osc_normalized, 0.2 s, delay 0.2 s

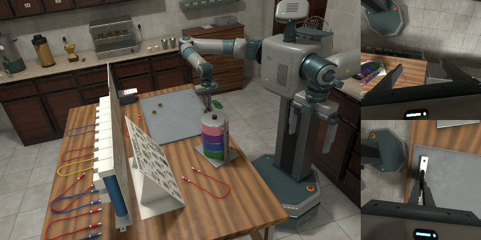R 453 -218 85, 0 0 -100, 97 -24 0, 11. L 506 501 305, 0 0 -100, 0 100 0, 128. Base. Camera 1219 963 915, -37 -76 -53, -86 49 -11

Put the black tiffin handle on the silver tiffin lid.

[0.075, 0.126, 0.240, 0.001, -0.001, 0.029, 0.99, 0.000, 0.000, 0.000, 0.000, 0.000, 0.000, -1.00, 0.000, 0.000, 0.000]
